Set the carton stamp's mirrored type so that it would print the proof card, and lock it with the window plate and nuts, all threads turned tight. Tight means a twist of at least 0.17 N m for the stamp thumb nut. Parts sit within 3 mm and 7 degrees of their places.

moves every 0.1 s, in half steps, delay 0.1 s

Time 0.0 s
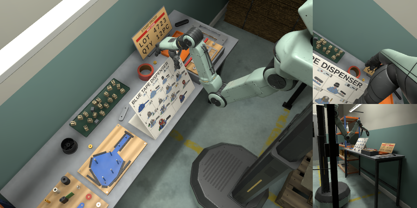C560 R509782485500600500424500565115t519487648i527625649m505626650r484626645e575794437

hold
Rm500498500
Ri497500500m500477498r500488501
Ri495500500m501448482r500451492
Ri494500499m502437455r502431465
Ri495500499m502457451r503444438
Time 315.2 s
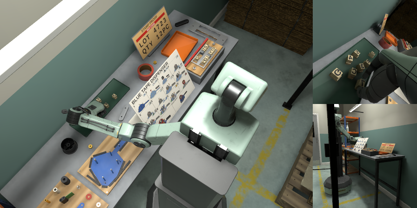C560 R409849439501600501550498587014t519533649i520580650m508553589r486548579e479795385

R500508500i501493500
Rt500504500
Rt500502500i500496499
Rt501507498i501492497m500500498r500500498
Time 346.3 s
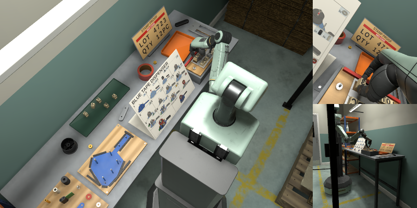C560 R554829526498600501423498563007t521537648i521573650m508554575r486552568e567803432

hold
R500498500
hold
hold
hold
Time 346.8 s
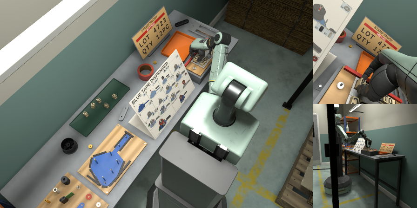C560 R554830526498600502423498564007t521537648i521573650m508554575r486552568e567804431

R498502500
R498504498498498500500
R500506498
R500506500
R500510500
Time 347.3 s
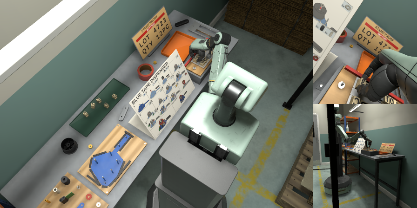C560 R554831526499600501422498563007t521537648i521573650m508554575r486552568e567804431

R500510500
R500508498t500512497
R500506498
R500504500
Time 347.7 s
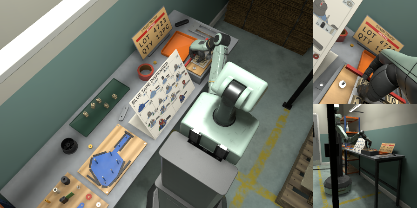C560 R554833526498600501422498563007t520537648i521573650m508554575r486552568e567805431

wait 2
Rt501509497i502490497
Rt500503499i500497499
Rt500499500i500501500
hold
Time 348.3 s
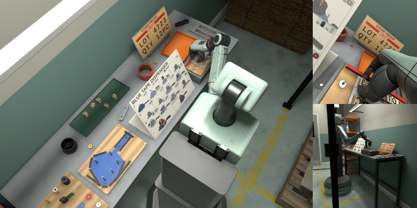C560 R554833526499600501422498563008t520537648i521573650m508554575r486552568e567805431

Rt500499500i500501500
hold
Rt500497500i499503500
Rt500497500i499503500
Ri499504500m500499502r500499502
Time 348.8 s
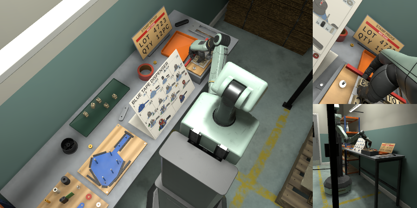C560 R554833526499600501422498563013t519533649i521577650m508554575r486552568e567805431

Rt501500500m500500502r500498505
Rt500501500m500500502r500498505
R500494500i500502500m500500502
R500486500m500500502
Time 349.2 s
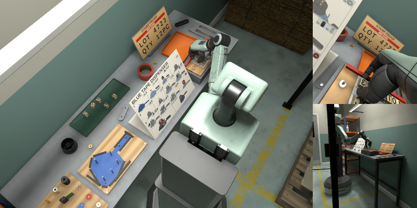C560 R554833526499600501422498563014t520533649i520579650m509554578r486550572e567805431

R500478500m500501504r500500502
R500470500m499499508r500499504
R500456500r500499505
R500440500m500500503r500499504
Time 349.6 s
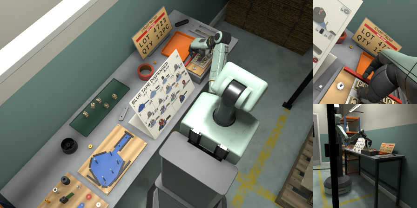C560 R554828526499600501422498563015t519533649i520580650m508554583r486549575e567804432

R496416502m500500503
R494394501500502500500r500500501
R488380503r500500501
R481376504498502502500m500500502
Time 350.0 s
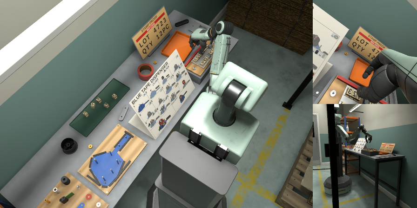C560 R553810526499600502423498563014t519533649i520580650m508553588r486548579e568798437

R473376505498504502500
R465380506500506500500
R449384509500508500500
R432394513500510500500
